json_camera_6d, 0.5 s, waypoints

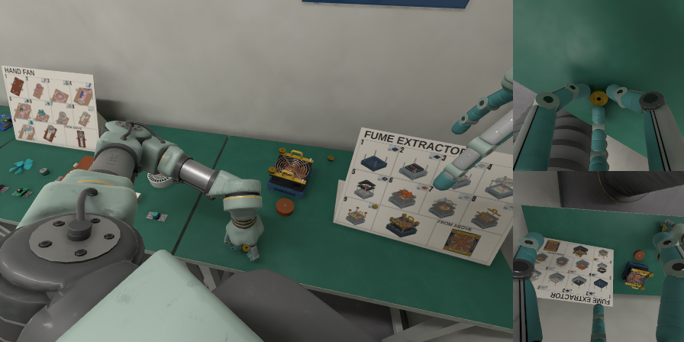R 306 -11 304, 0 69 72, -79 -45 43, 142, tips 0 -82 147, 71 41 147, -71 41 147. L -29 216 660, 0 69 72, 51 -62 59, 26, tips 0 21 147, 18 -11 147, -19 -11 147. Base. Head 38 46. Camera 645, 0 -69 -72
{"right": {"position": [0.306, -0.011, 0.304], "rotation": [-0.618, 0.567, -0.544, -0.786, -0.446, 0.428], "gripper": 0.142, "thumb": [0.000, -0.082, 0.147], "index": [0.071, 0.041, 0.147], "middle": [-0.071, 0.041, 0.147]}, "left": {"position": [-0.029, 0.216, 0.660], "rotation": [-0.860, -0.368, 0.355, 0.511, -0.624, 0.591], "gripper": 0.026, "thumb": [0.000, 0.021, 0.147], "index": [0.018, -0.011, 0.147], "middle": [-0.019, -0.011, 0.147]}, "base": [0.000, 0.000, 0.000], "head": [0.663, 0.804]}

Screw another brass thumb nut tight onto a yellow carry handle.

{"right": {"position": [0.306, -0.011, 0.304], "rotation": [-0.618, 0.567, -0.545, -0.786, -0.446, 0.427], "gripper": 0.142, "thumb": [0.000, -0.082, 0.147], "index": [0.071, 0.041, 0.147], "middle": [-0.071, 0.041, 0.147]}, "left": {"position": [-0.028, 0.214, 0.657], "rotation": [-0.859, -0.368, 0.355, 0.511, -0.624, 0.591], "gripper": 0.005, "thumb": [0.000, 0.013, 0.144], "index": [0.008, -0.004, 0.143], "middle": [-0.009, -0.005, 0.143]}, "base": [0.000, 0.000, 0.000], "head": [0.663, 0.804]}
